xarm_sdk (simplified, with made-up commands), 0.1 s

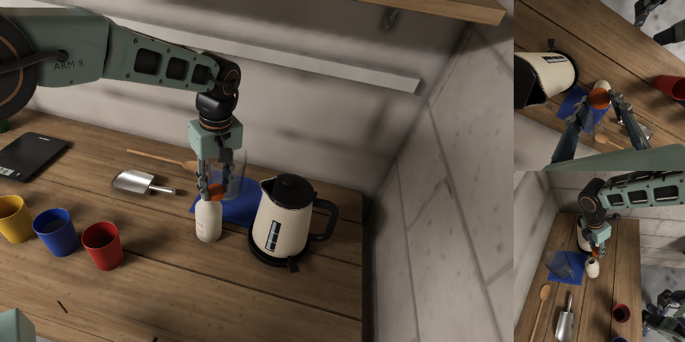R 505 251 227, 1 -1 -100, -100 -2 -1, 44. Camera 283 -209 764, 43 59 -68, 86 -51 10
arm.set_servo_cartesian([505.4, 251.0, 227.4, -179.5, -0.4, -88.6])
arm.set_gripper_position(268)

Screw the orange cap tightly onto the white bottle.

arm.set_servo_cartesian([503.9, 269.4, 231.4, -179.5, -0.4, -69.6])
arm.set_gripper_position(210)
